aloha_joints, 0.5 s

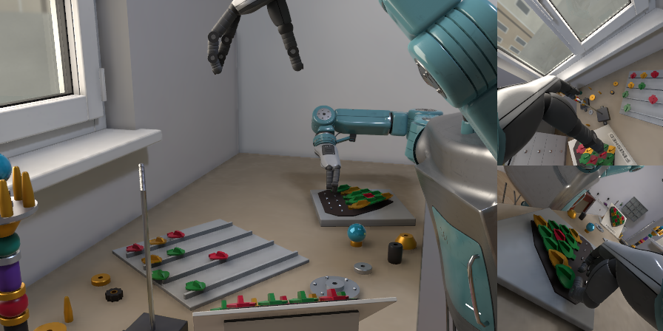R joints 119 115 -96 106 130 -94 -88, 312 -469 26, -3 11 -99, 14 98 11, 5, tips 18 33 104, 18 62 108, 6 44 74. L joints 158 16 -80 66 94 -105 52, 560 88 416, 0 0 -100, -100 0 0, 96, tips 15 12 123, 21 -106 124, 4 -106 125. Torso joints 83. Base. Camera 618 846 464, -5 -96 -26, -100 6 -1
[2.765, 0.275, -1.396, 1.157, 1.636, -1.839, 0.906, 1.00, 0.015, 0.012, 0.123, 0.021, -0.106, 0.124, 0.004, -0.106, 0.125, 2.082, 2.016, -1.676, 1.858, 2.274, -1.641, -1.528, 0.06, 0.018, 0.033, 0.104, 0.018, 0.062, 0.108, 0.006, 0.044, 0.074, 0.083, 0.000, 0.000, 0.000]

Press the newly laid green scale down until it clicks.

[2.766, 0.268, -1.397, 1.146, 1.635, -1.839, 0.901, 1.00, 0.015, 0.012, 0.123, 0.021, -0.106, 0.124, 0.004, -0.106, 0.125, 2.072, 2.010, -1.722, 1.849, 2.266, -1.606, -1.564, 0.08, 0.017, 0.030, 0.108, 0.018, 0.062, 0.108, 0.006, 0.044, 0.074, 0.082, 0.000, 0.000, 0.000]
